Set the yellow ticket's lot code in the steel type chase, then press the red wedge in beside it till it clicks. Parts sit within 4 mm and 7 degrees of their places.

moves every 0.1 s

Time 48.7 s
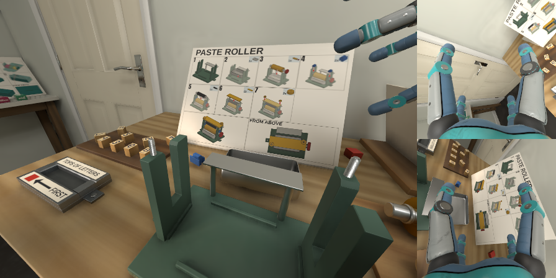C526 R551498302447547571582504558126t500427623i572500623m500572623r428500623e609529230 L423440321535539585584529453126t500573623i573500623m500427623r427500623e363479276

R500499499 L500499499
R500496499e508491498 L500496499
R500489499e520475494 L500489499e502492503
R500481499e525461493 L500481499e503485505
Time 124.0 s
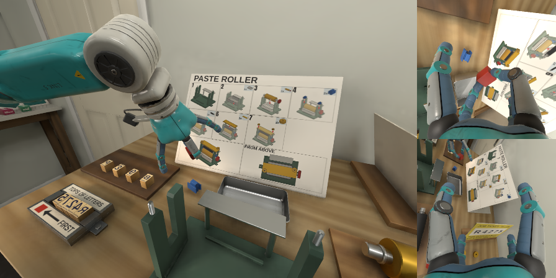C526 R591498283448547571582504557126t500427623i572500623m500572623r428500623e637505182 L492545325529585543445478581023t500519623i576500622m500482623r424500622e405507307

L493498500501502499500 B500500500
L486498500502504499500
L479499500504507499500
R500498498 L478499500506510498500
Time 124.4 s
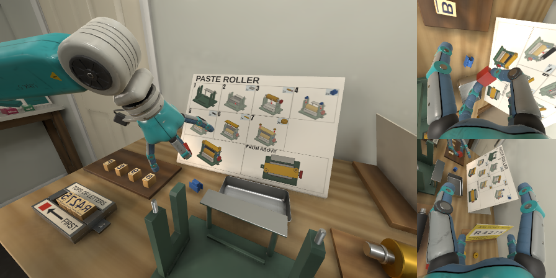C525 R591498283448547571582504557126t500427623i572500623m500572623r428500623e637505182 L486545325534583544452475584023t500519623i576500622m500482623r424500622e398506304

R502499499 L473499502509514499500
R501499498500501500500 L467498501512518502500
L461497499514521508500
R499498498 L457498499516522514500e463460478
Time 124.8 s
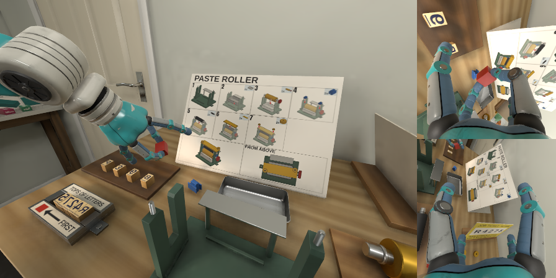C525 R592498282448547572582504557126t500427623i572500623m500572623r428500623e637505182 L471544326541577549479456587023t500519623i576500622m500482623r424500622e380496295

R499499500 L456499499513522519500
R499499501500499500500 L454500497510521523500
L453501493504518525500
L452503490497515525500
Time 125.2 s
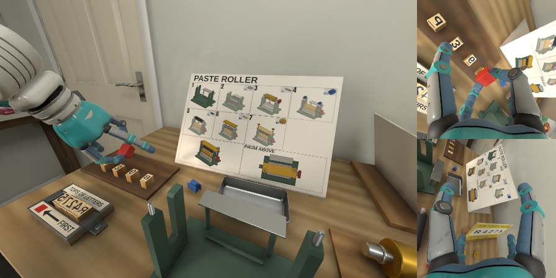C526 R592498282448547571582504557126t500427623i572500623m500572623r428500623e637505182 L453545324530582548517446582023t500519623i576500622m500482623r424500622e370478287

R500499500 L452504488488510520500
L453506486481504513500
L453507485476501508500
L454508484474500505500
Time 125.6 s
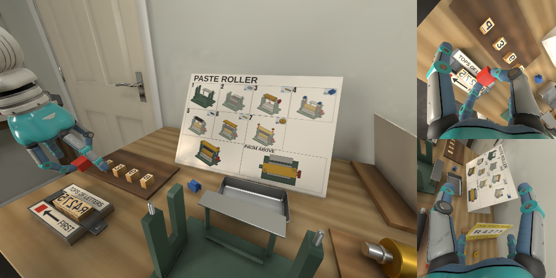C526 R592498283448547571582504557126t500427623i572500623m500572623r428500623e637505182 L432549318514596523534473590023t500519623i576500622m500482623r424500622e366465279

L459513485476500502500
L465519486480500500500
L478521491488500499500
L491519495
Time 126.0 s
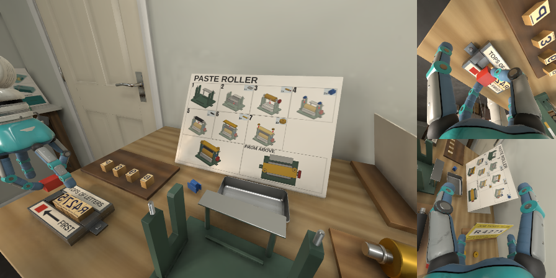C526 R592498283448547571582504557126t500427623i572500623m500572623r428500623e637505182 L417557312514599495534500594023t500519623i576500622m500482623r424500622e364463276

L498511498
hold
L500499500
hold
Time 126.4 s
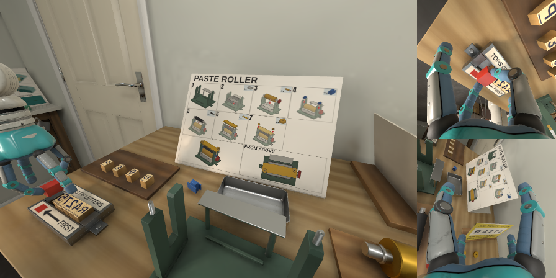C525 R592498283448547571582504557126t500427623i572500623m500572623r428500623e637505182 L417559312513599495534500594023t500519623i576500622m500482623r424500622e364465277

L501499500
L501503499500502500500
L501506499500504500500
L500508500
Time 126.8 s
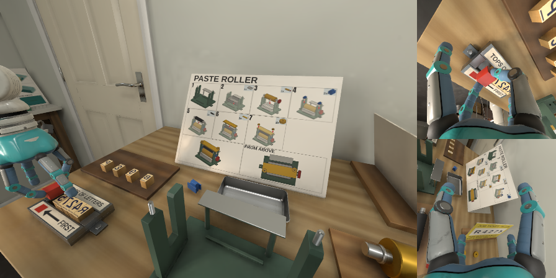C525 R592498283448547571582504557126t500427623i572500623m500572623r428500623e637505182 L417561312513599495537500593023t500519623i576500622m500482623r424500622e365467277

L500509500
L500510499
L500509499
L499507499
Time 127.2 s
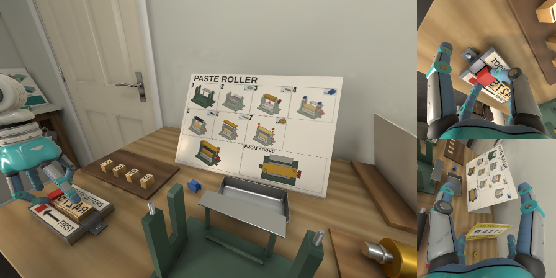C526 R592498283448547571582504557126t500427623i572500623m500572623r428500623e637505182 L417566312513599495537500593023t500519623i576500622m500482623r424500622e365470279

L500505499
hold
hold
L500499500
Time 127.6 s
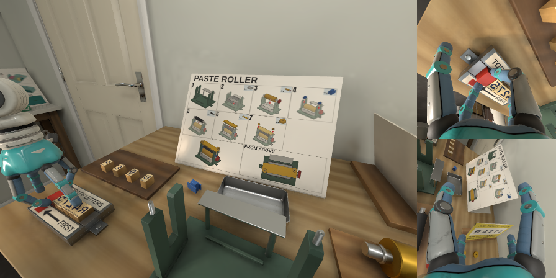C526 R592498283448547571582504557126t500427623i572500623m500572623r428500623e637505182 L417567312513599495537500593023t500519623i576500622m500482623r424500622e365471279

hold
Lt500495498m500506498r501500500
Lt500498499m500502499r501500500
L500498500t500501500m500499500r499500500
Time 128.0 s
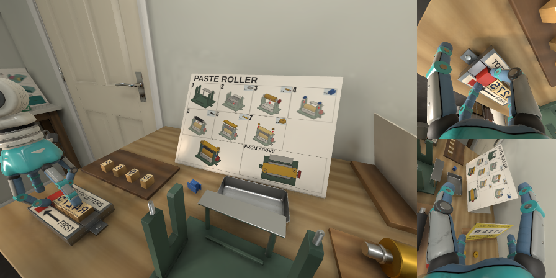C525 R592498283448547571582504557126t500427623i572500623m500572623r428500623e637505182 L417567312513599495537500593024t500519623i576500622m500481623r425500622e365471279

Lt500502500m500498500r499500500
L500498499t500504500m500497500
L500496499
L500493500i504500498m500497500r497500498
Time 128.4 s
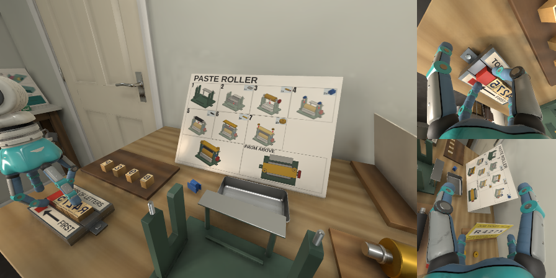C526 R592498283448547571582504557126t500427623i572500623m500572623r428500623e637505182 L417566312513599495537500593031t500523623i576500622m500479623r424500622e365470279

L500491500501503501500i511500494r489500494
L499490500501505502500i514500492m500498500r486500491
L499493500500504502500i513500491r487500491
L500497500i510500493r490500493
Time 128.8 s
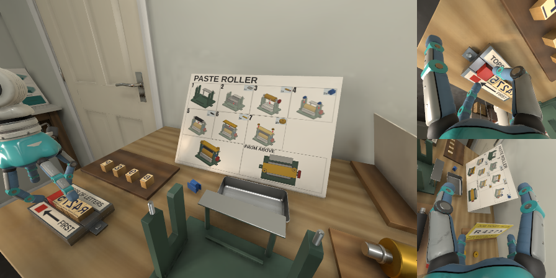C525 R592498283448547571582504557126t500427623i572500623m500572623r428500623e637505182 L417563312511599495542500591033t500523623i588500615m500477623r412500615e365469279

Li507500494r493500494
Li505500496r495500496
Lt500497501i502500498m500505500
L500499499502500503500t500496501
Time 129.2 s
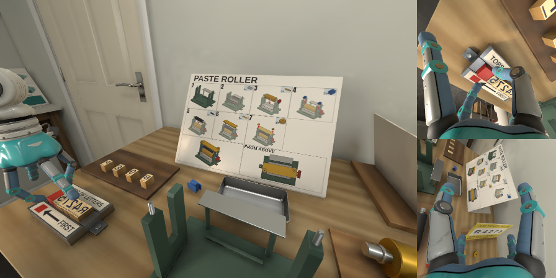C525 R592498283448547571582504557126t500427623i572500623m500572623r428500623e637505182 L417563312510599495542500591031t500522623i594500611m500478623r406500611e365469279

L501499499503500506500t500496500m500505500
L501499500503500505500t500494500m500506500
Lt500494500m500506500
L500500500t500495500m500506500
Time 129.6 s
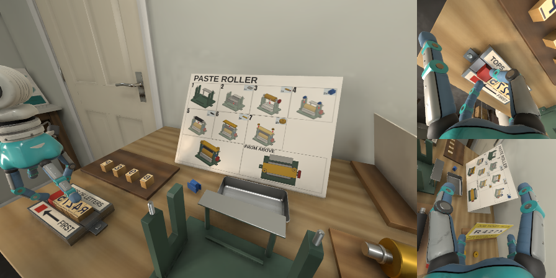C526 R592498283448547571582504557126t500427623i572500623m500572623r428500623e637505182 L417563312504600498542500591018t500515623i594500611m500484624r406500611e365470280

Lt500494500m500506500
L500500499t500494500m500506500
L500500499t500495500m500506500
Lt500494500m500506500
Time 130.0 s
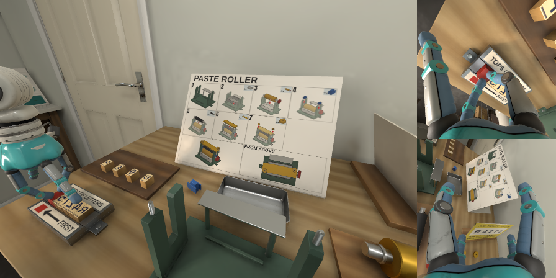C526 R592498283448547571582504557126t500427623i572500623m500572623r428500623e637505182 L417564312504600498542500591005t500509624i594500611m500491624r406500611e365470280

L499500500t500494499m500506499
Lt500494499m500506499
L500500499t500497498m500506497
L500503499t500494496i499500500m500511494r501500500
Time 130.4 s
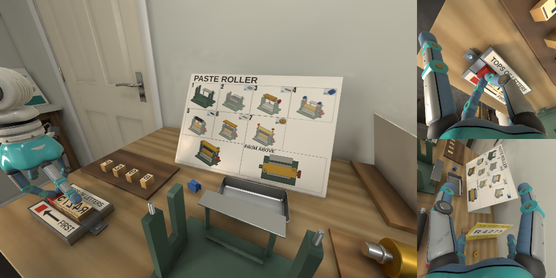C525 R592498283448547571582504557126t500427623i572500623m500572623r428500623e637505182 L417564312504600498542500591000t500505623i594500611m500495623r406500611e365470280

L500506499t500496498i498500502m500507497r502500502
L500508499t500495498m500508496
L499511499t500493497i498500502m500510495r502500502
L499513499i497500502r504500503
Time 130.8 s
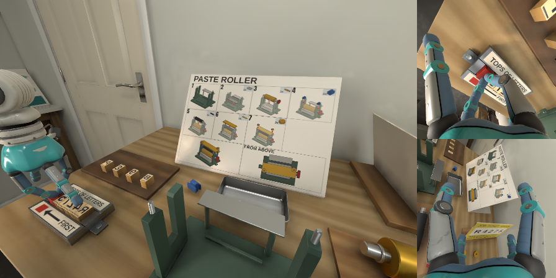C525 R592498283448547571582504557126t500427623i572500623m500572623r428500623e637505183 L417565313504600499542499591000t500504622i590500614m500496623r410500614e365471281

L499514499i496500503r505500503
Li496500503r504500503
L499515499i495500503r504500502
Li497500502r505500503
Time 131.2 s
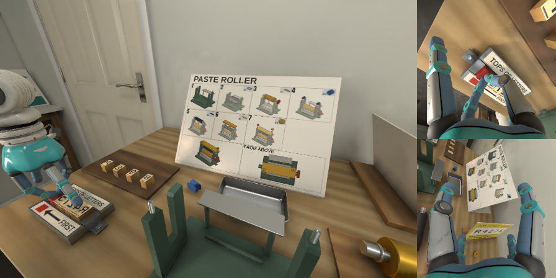C525 R592498283448547571582504557126t500427623i572500623m500572623r428500623e637505183 L417565313504600499542499591000t500504622i586500617m500495622r414500617e365471281

Lr503500502
Li497500501r505500503
hold
L499514499t500495497i499500501r502500501
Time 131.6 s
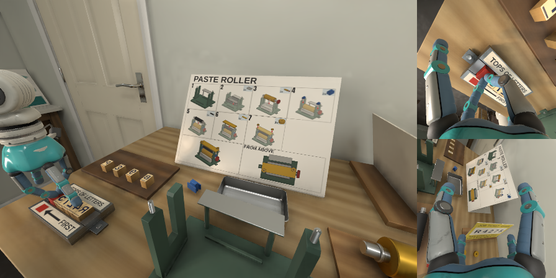C525 R592498283448547571582504557126t500427623i572500623m500572623r428500623e637505183 L417565313504600499542499591000t500504622i581500619m500495622r420500620e365471281

L499509499t500502499i504500498m500503498r496500498
L499503499t500515501i510500493m500488501r489500492
L499497500t500523501i508500494m500477501r488500492
L499492500499500499500t500524502i507500495m500476502
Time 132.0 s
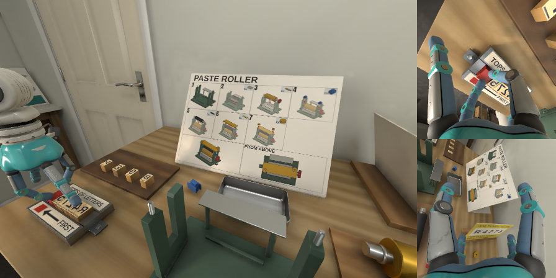C526 R592498283448547571582504557126t500427623i572500623m500572623r428500623e637505182 L417564312504600498542500591022t500519623i588500616m500484623r411500615e365471280

L500493499498500496500t500518501m500482501r494500495
L499497499497500494500t500506500m500491500
L499500500498500495500i504500497m500497500r497500497
Lt500498500i504500496
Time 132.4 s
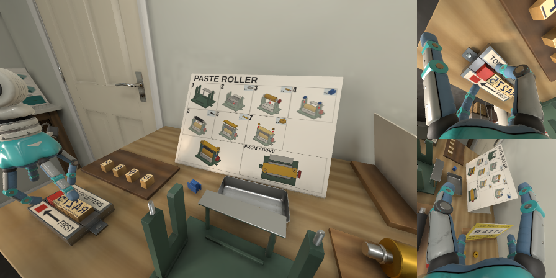C526 R592498283448547571582504557126t500427623i572500623m500572623r428500623e637505182 L417563312511599495542500591045t500530623i592500612m500472623r409500613e365469278

hold
Li503500497
hold
hold
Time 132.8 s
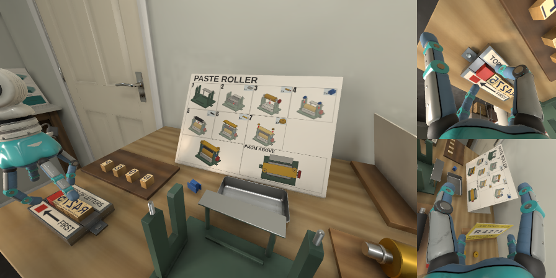C526 R592498283448547571582504557126t500427623i572500623m500572623r428500623e637505182 L417563312511599495542500591043t500528623i593500612m500472623r409500613e365469278

hold
L499503499t500495500m500505500r494500495
L499507499
L499507500t500495500m500505500
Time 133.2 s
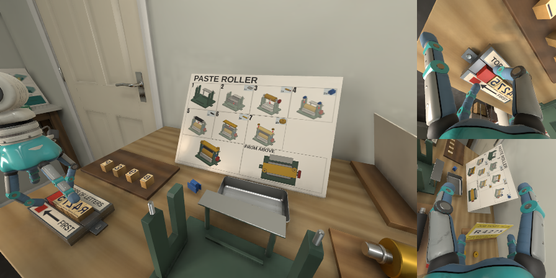C526 R592498283448547571582504557126t500427623i572500623m500572623r428500623e637505182 L417566312511599495542500591036t500524623i593500611m500475623r405500610e365470279

L500506500t500495500m500505500e502502504
Lt500495500m500505500r499500499
Lt500495500m500505500
Lt500495500m500505500
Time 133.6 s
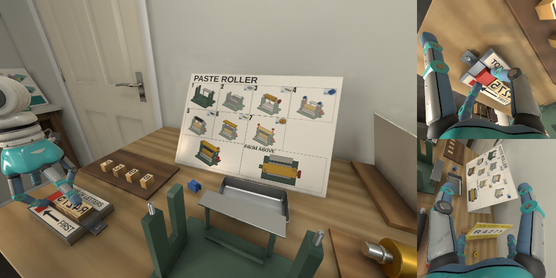C526 R592498283448547571582504557126t500427623i572500623m500572623r428500623e637505182 L417567312511599495542500591026t500519623i593500611m500480623r404500609e365470280

Lt500499500m500505500
Lt500498499m500503499
Lt500496498i501500499m500506497r502500502
Li499500500m500505497r504500503
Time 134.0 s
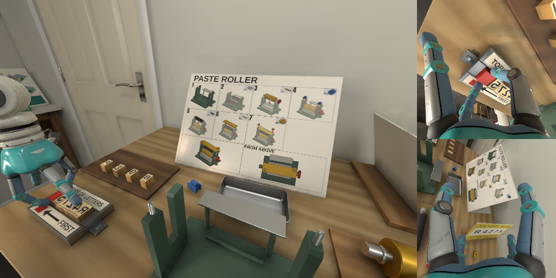C526 R592498283448547571582504557126t500427623i572500623m500572623r428500623e637505182 L417567312511599495542500591024t500519624i592500612m500481623r404500609e365470280

L500498500t500494498i499500501m500506498r504500504
Lm500506498r504500503
L499497500i501500499r505500504
hold
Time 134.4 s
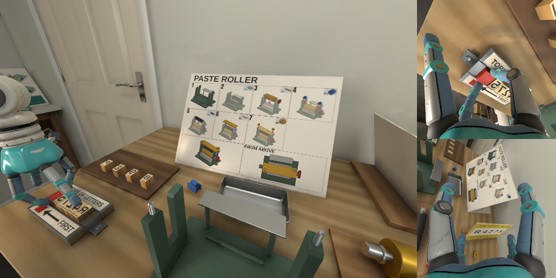C526 R592498283448547571582504557126t500427623i572500623m500572623r428500623e637505182 L417567312511599495542500591024t500518624i591500613m500481624r410500613e365470280

hold
L500498499i498500501
Li497500502
Lt500496498m500505498
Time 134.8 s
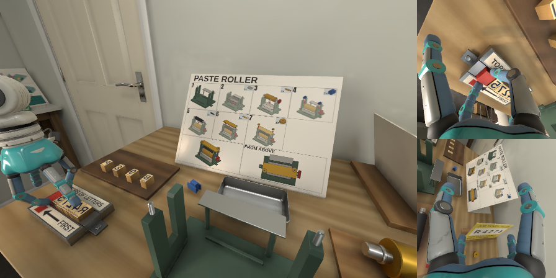C526 R592498283448547571582504557126t500427623i572500623m500572623r428500623e637505182 L417567312511599495542500591024t500518624i589500614m500481624r412500615e365470280

Lt500499499i501500500m500502499
L500497500t500501500i502500499m500499500
Lt500502500m500498500
L500497500t500503500m500496500
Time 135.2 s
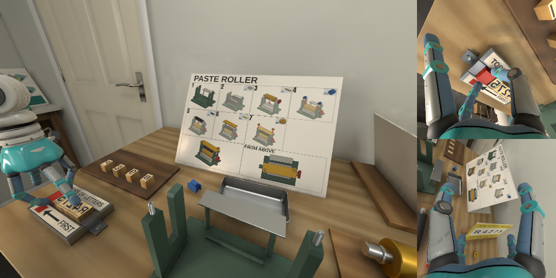C525 R592498283448547571582504557126t500427623i572500623m500572623r428500623e637505182 L417566312511599495542500591027t500520624i591500613m500480624r412500615e365470280

L500492499t500504500m500495500
L500486499t500511500i503500498m500489500r496500497
L499481499t500513499i503500497m500488499r494500495
L499478500t500510499i503500497r493500495
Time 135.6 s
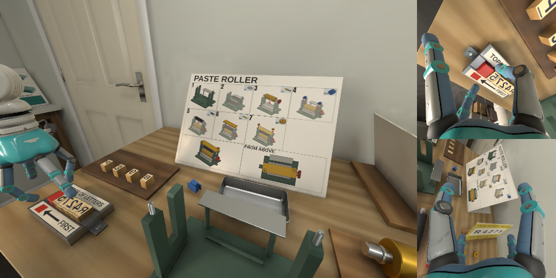C525 R592498283448547571582504557126t500427623i572500623m500572623r428500623e637505182 L417560312511599495542500591049t500532623i591500613m500470623r408500612e365467278

L498473501504500501500i503500497
L496469501508500502500i506500494r497500497
L491464501512500502500
L486461503514500502500r497500497
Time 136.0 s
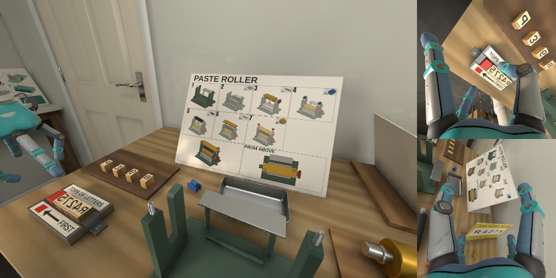C526 R592498283448547571582504557126t500427623i572500623m500572623r428500623e637505182 L415548313509599506542491590055t500534623i592500612m500466623r407500611e364456270

L482462505515500503500r497500497
L480465506514500503500i503500497
L482472505510499502500i503500497
L487480504507500501500
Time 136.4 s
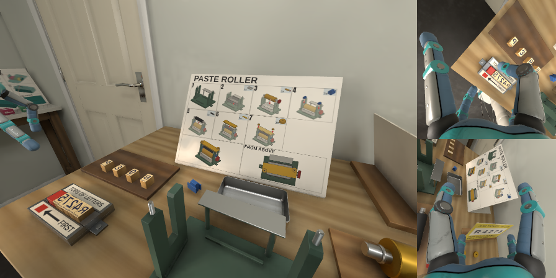C525 R592498283448547571582504557126t500427623i572500623m500572623r428500623e637505182 L406533316504596527542474587055t500534623i593500612m500466623r407500611e365442257

L493490502
L497496500501500500500
hold
hold
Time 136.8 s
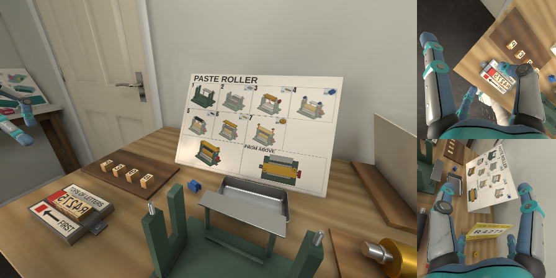C525 R592498283448547571582504557126t500427623i572500623m500572623r428500623e637505182 L405531316504596529543472586055t500534623i593500612m500466623r407500612e365440254

hold
hold
hold
L500499500
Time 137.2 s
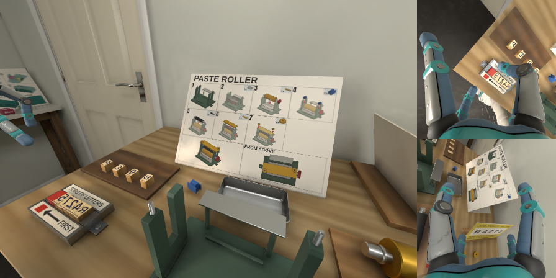C525 R592498283448547571582504557126t500427623i572500623m500572623r428500623e637505182 L405531316504596529543472586055t500534623i593500612m500466623r407500612e365440254

hold
hold
hold
hold
